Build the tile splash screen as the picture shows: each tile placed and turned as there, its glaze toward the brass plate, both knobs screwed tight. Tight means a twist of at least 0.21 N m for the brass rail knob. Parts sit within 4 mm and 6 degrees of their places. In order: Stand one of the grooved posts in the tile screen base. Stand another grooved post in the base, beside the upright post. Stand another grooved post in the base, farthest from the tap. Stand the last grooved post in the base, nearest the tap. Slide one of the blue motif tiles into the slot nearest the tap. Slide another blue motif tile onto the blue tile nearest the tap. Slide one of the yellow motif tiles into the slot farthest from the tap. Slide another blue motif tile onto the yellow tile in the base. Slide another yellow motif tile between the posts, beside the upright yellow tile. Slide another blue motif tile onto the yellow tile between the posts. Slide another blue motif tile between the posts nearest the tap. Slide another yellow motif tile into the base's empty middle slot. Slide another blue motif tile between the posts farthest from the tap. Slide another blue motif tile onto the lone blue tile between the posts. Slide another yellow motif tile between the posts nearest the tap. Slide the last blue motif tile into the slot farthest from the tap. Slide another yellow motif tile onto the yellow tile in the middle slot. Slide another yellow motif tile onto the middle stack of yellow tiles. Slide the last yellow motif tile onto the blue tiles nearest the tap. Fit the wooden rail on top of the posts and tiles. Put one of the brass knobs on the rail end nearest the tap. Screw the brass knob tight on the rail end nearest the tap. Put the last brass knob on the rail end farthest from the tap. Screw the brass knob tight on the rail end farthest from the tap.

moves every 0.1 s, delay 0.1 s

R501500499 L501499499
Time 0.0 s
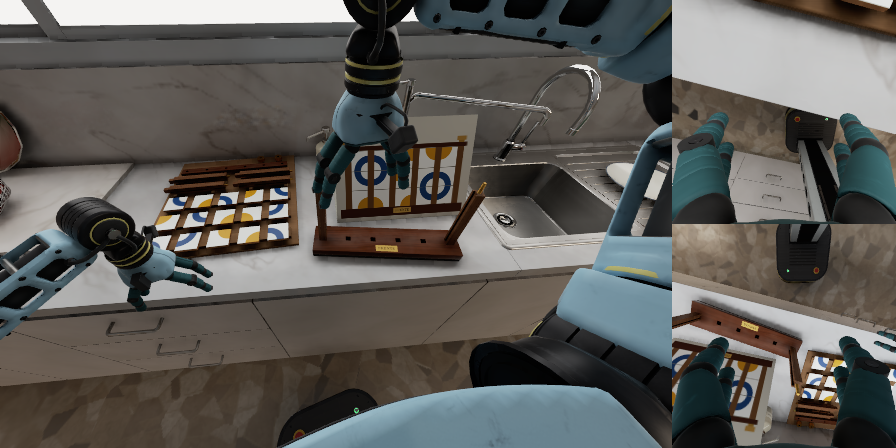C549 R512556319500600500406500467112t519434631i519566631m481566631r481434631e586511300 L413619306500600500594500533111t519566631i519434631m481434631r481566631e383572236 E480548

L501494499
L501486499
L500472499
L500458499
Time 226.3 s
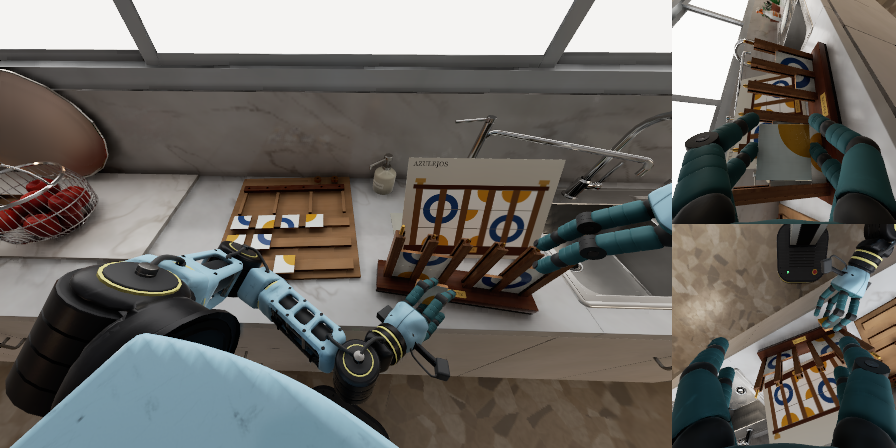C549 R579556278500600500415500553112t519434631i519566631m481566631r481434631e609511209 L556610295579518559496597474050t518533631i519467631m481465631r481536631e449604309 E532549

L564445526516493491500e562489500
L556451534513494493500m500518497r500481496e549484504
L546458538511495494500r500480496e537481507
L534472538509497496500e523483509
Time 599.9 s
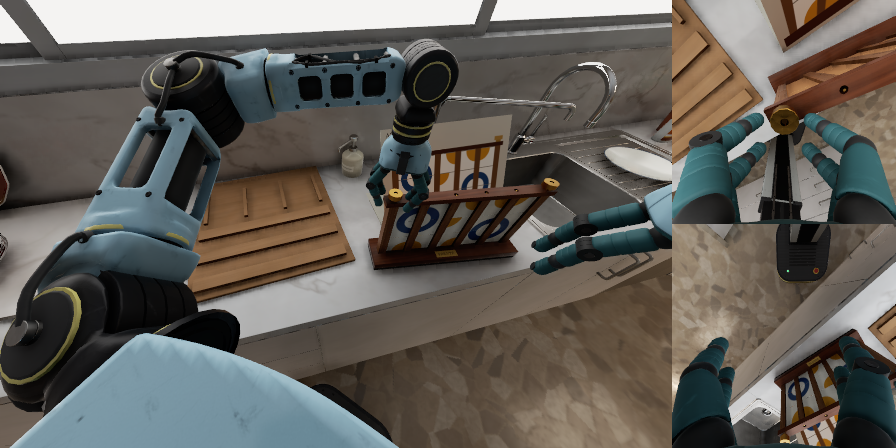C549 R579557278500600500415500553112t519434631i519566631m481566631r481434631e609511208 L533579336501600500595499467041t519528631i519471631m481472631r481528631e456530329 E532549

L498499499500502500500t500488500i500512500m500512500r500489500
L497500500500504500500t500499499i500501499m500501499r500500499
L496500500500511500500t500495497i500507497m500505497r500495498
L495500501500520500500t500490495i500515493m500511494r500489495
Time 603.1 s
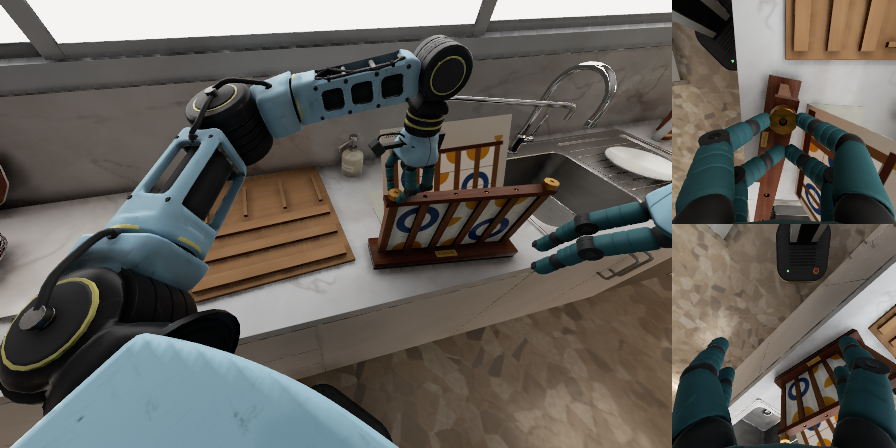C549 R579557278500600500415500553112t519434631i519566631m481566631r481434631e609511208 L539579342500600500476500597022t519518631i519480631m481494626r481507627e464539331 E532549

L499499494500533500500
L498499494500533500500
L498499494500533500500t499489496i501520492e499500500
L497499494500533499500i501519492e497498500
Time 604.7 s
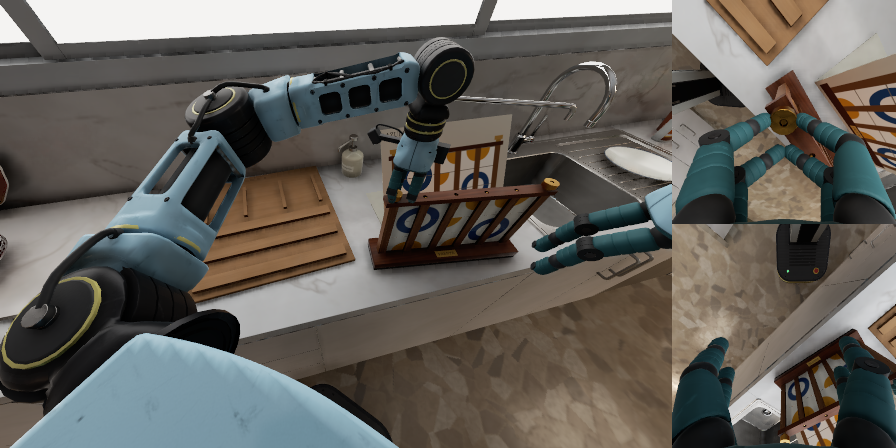C549 R579557278500600500415500553112t519434631i519566631m481566631r481434631e609511208 L538579338500600500546500589022t519519631i519480631m481494626r481507627e463540331 E532549

L498499497500513500500i502519492
L498500497500515500500i502519492
L498500497500513500500i502519493
Li502519493
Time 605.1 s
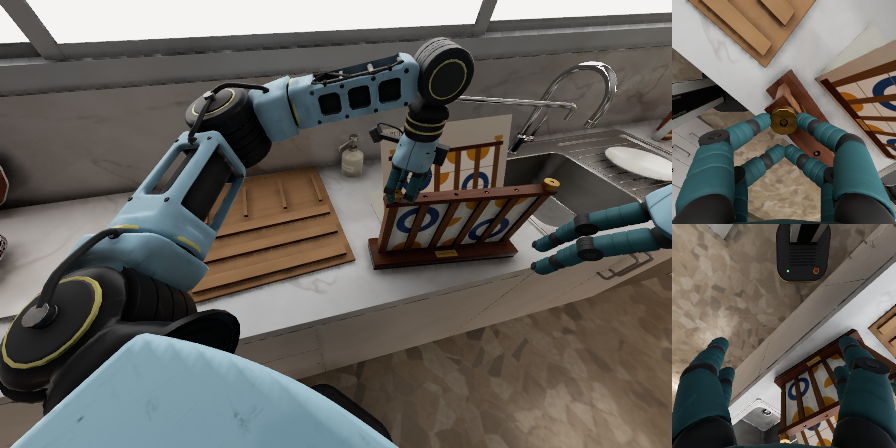C549 R579557278500600500415500553112t519434631i519566631m481566631r481434631e609511208 L538579338500600500556500583022t519519631i519480631m481494626r481507627e463540331 E532549

Li502519493
Li502519493
Li502519493
Li502519493
L499499499t499493498i501512496m500502499r500497499
Lt500499500i500502500m500501500r500499500
Lt500502500i500498500m500498500r500502500
Lt500504500i500496500m500496500r500504500
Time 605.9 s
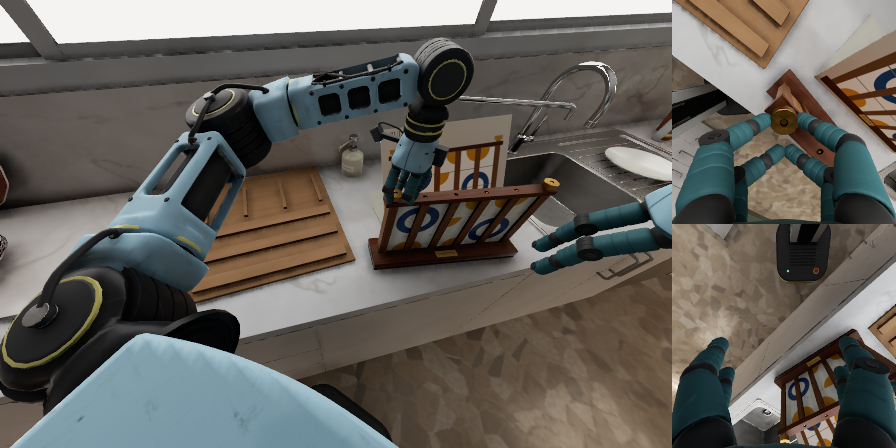C549 R579557278500600500415500553112t519434631i519566631m481566631r481434631e609511208 L538579338500600500560500580023t519519631i519480631m481494626r481508627e463541331 E532549

Lt500508500i500492500m500488502r500511502
Lt499520500i500479500m500473504r500526504
Lt499520500m500470504r500529504
Lt499514500i500486500m500475502r500524502
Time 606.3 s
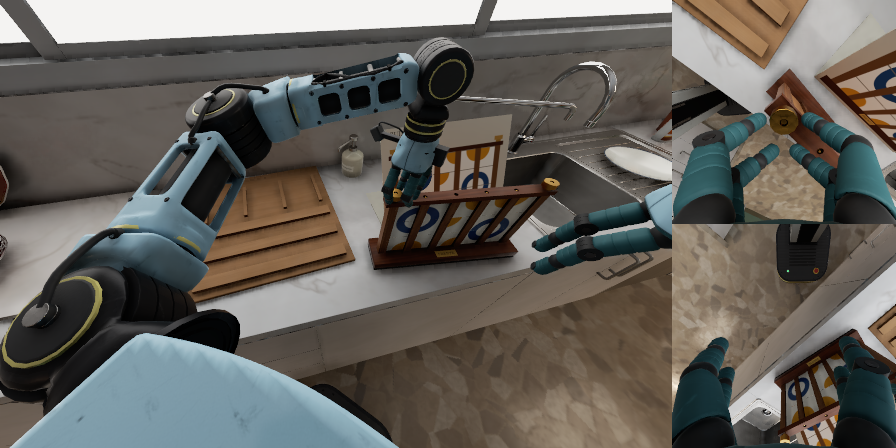C549 R579557278500600500415500553112t519434631i519566631m481566631r481434631e609511208 L538579338500600500561500579042t519529631i519471631m481483629r481518629e463541331 E532549

hold
Lm500492500r500507500
hold
hold
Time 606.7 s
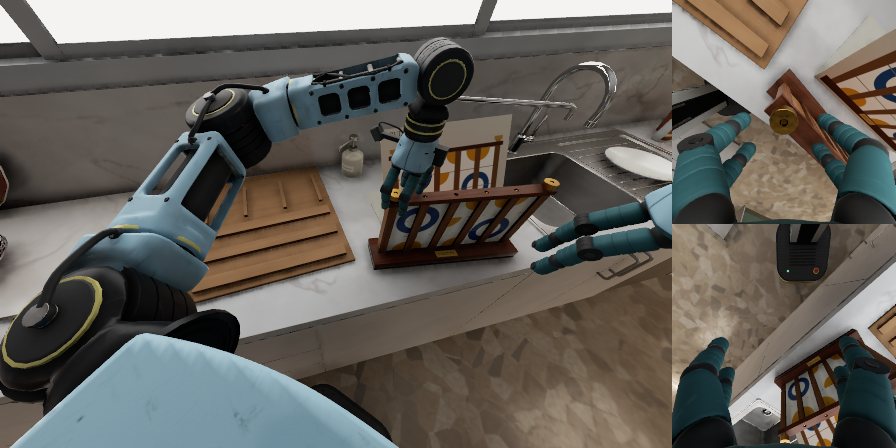C549 R579557278500600500415500553112t519434631i519566631m481566631r481434631e609511208 L538579338500600500561500579069t518543631i519458631m481460631r481540631e463541331 E532549

hold
Lr500501500
L499499499
L499498499
L499496499
L499491499
L499484498
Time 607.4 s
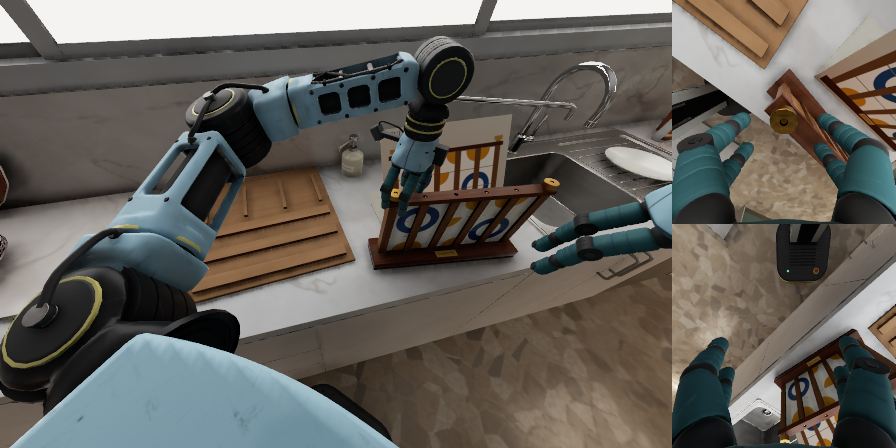C549 R579557278500600500415500553112t519434631i519566631m481566631r481434631e609511208 L538579338500600500561500579069t518543631i519457631m481457631r481543631e463540331 E532549

L500476496500499500500
L501471490500496500500e507485496
L504472478500491500500e507479494
L508476465501484500500e507475492
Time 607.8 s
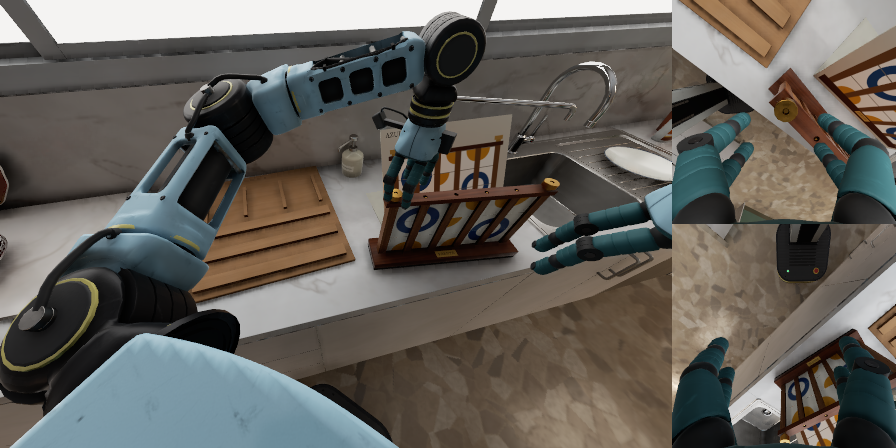C549 R579557278500600500415500553112t519434631i519566631m481566631r481434631e609511208 L538572336500600499559500581069t518543631i519457631m481457631r481543631e464538330 E532549

L511483450500478500500e510477491
L513488442500474500500
L513491440499474500500
L512493445499475500500
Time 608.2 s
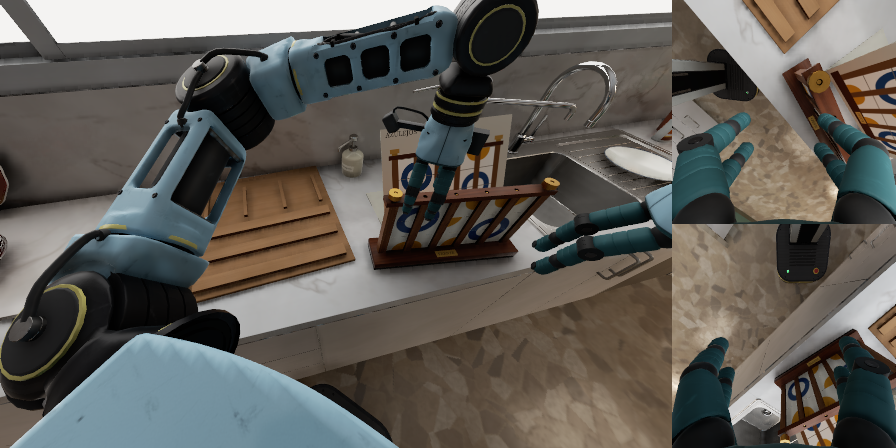C549 R579557278500600500415500553112t519434631i519566631m481566631r481434631e609511208 L542566322500600501539499592069t518543631i519457631m481457631r481543631e467530328 E532549

L510494453499479500500
L507496464499484500500
hold
L501499489
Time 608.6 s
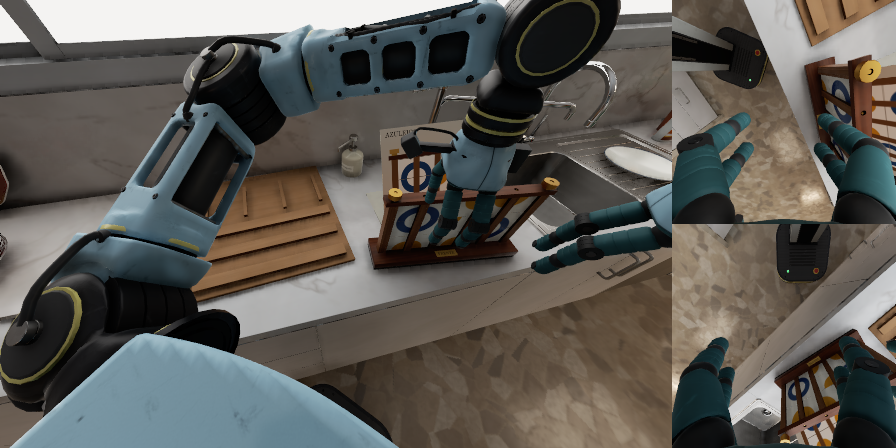C549 R579557278500600500415500553112t519434631i519566631m481566631r481434631e609511208 L545564308500600501517499598069t518543631i519457631m481457631r481543631e472527325 E532549

hold
hold
hold
hold
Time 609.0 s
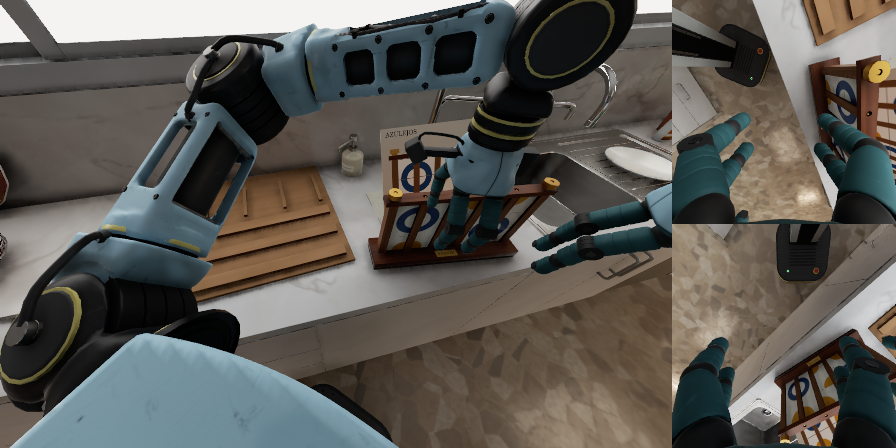C549 R579557278500600500415500553112t519434631i519566631m481566631r481434631e609511208 L545564306500600500515500599069t518543631i519457631m481457631r481543631e473526325 E532549

hold
hold
hold
hold
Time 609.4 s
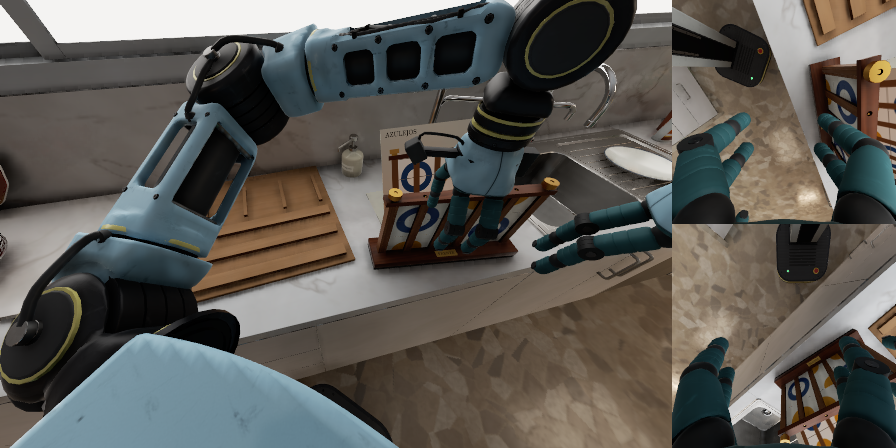C549 R579557278500600500415500553112t519434631i519566631m481566631r481434631e609511208 L545564306500600500516500599069t518543631i519457631m481457631r481543631e473526325 E532549

hold
hold
hold
hold
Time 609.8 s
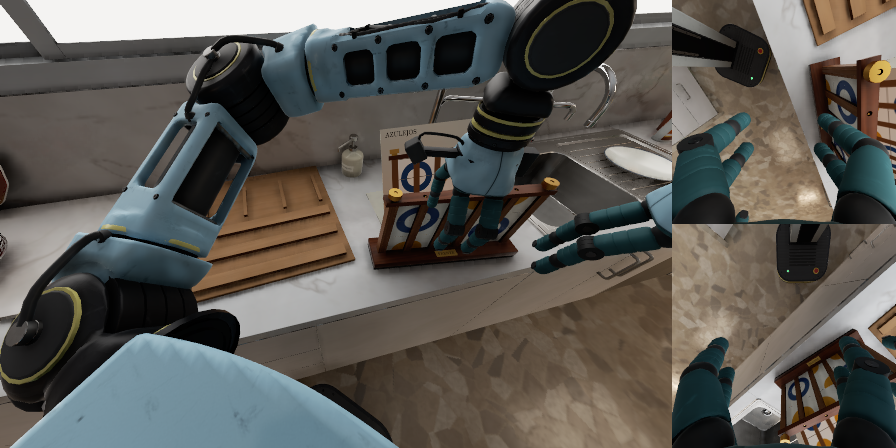C549 R579557278500600500415500553112t519434631i519566631m481566631r481434631e609511208 L545564306500600500516500599069t518543631i519457631m481457631r481543631e473526325 E532549

done
